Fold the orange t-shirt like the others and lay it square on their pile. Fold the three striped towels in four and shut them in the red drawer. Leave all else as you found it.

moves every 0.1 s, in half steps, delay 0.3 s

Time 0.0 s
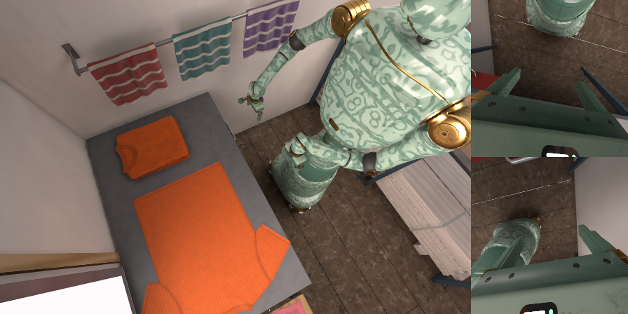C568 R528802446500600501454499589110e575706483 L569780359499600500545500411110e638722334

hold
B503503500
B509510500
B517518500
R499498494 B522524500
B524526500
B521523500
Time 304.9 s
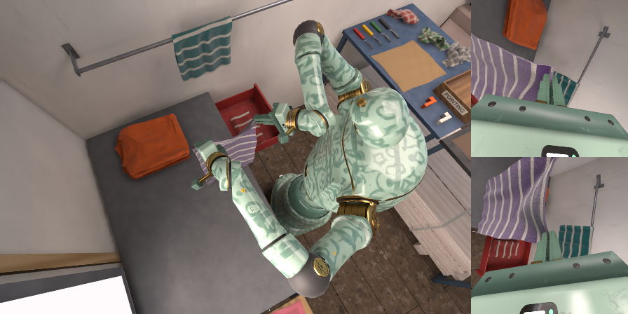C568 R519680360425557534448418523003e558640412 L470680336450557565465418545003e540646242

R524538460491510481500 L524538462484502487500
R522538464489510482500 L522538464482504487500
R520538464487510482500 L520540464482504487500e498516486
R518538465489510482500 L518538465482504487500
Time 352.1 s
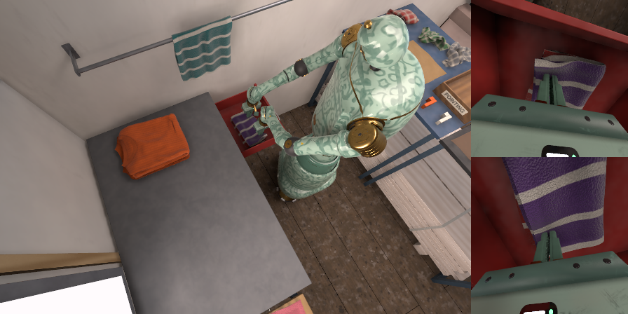C568 R522831457489599495411487456004e592753485 L538830424489599495411488456004e568747365

R474498485495500511500 L472500487495500509500
R474498485495500511500 L472500487495500509500
R483500490 L483498490
hold
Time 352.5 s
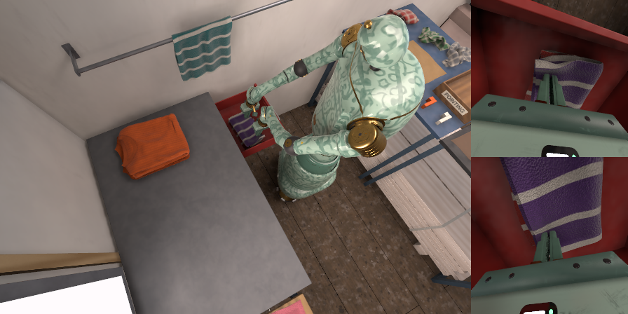C568 R518831455482598491412479457004e591753484 L534830422482598491412480457004e568746366

hold
hold
hold
R489500495498500504500 L489500495499500506500
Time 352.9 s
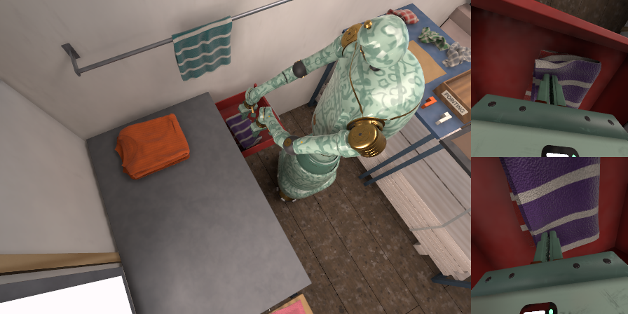C568 R515831453478597489413476457004e590753483 L531830420479597489413476457004e567746365

R478500488495500509500 L478500488495500511500
R474498485493500513500 L474500487493500511500
R474498485493500513500 L474500487495500511500
R474500487495500511500 L474500487495500513500
R474500487495500511500 L474500485493500513500
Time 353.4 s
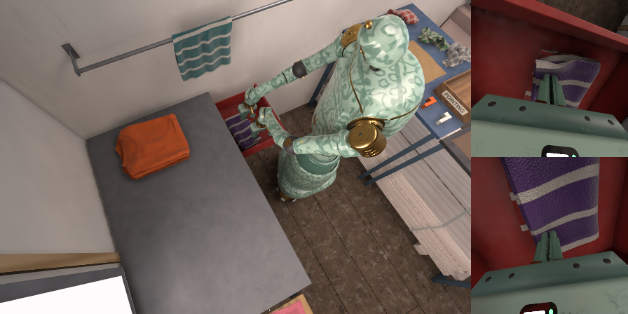C568 R512831452474596487414471458004e589752481 L528830419474596487414471458004e567745366

R474500487495500513500 L474500487493502513500
R474500487493500513500 L474500487495500511500
R474500485493500511500 L474500487495500511500
R474500485493500511500 L474500487495500513500
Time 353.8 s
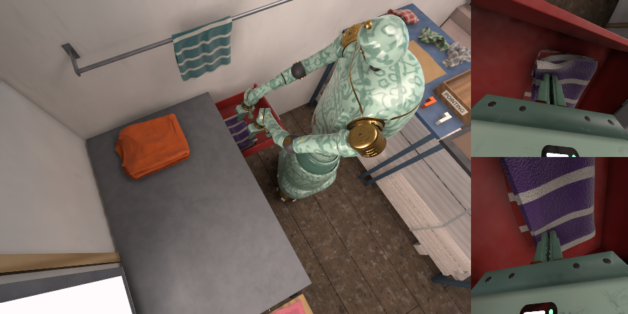C568 R506831449466593484417463459004e587752479 L522830416466593483417462459004e567745367

R474500485495500511500 L474500487493500513500
R477500489495500511500 L477500489493500511500
R485498494 L485500494497500506500
R496498496498500504500
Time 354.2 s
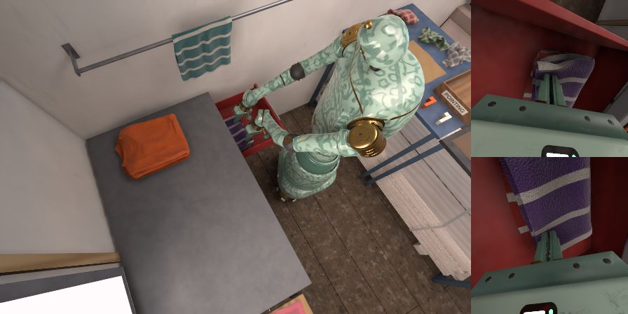C568 R500831446459589479420454461004e585751475 L516830413458589480421454461004e567744369

R500500500
hold
hold
R504476500 L502474500
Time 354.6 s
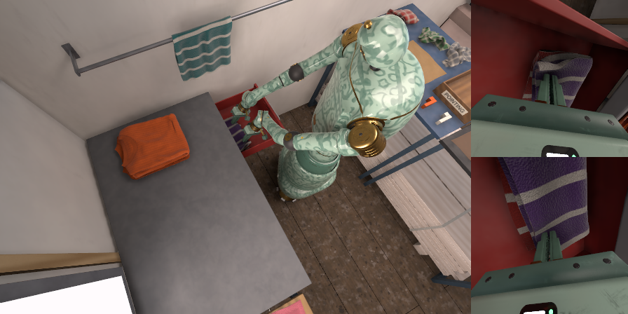C568 R498831445455586478423450462004e584750474 L514830412455586478422450462004e568744370

R508450501500500498500 L504448500
R511440505 L508438501e475490459
R513440507500500500500 L511440505e478490470
R515442506498500502500 L515442506498500502500e487494477
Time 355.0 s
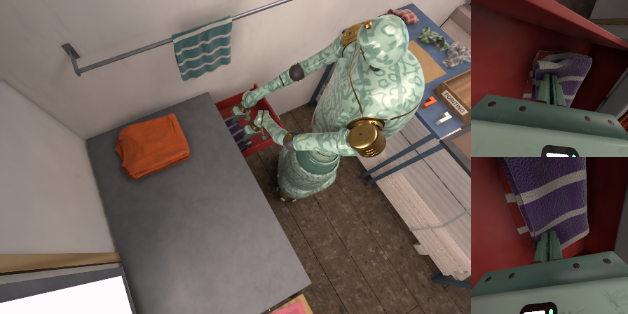C568 R498828445455586478423450462004e587751478 L514826412455586478423450462004e565744366

R519444508498500502500 L519442508e492498483
R523444511498500502500 L523442511498500504500e495500491
R526450513498500502500 L524448513496500504500
R515468508 L517468510
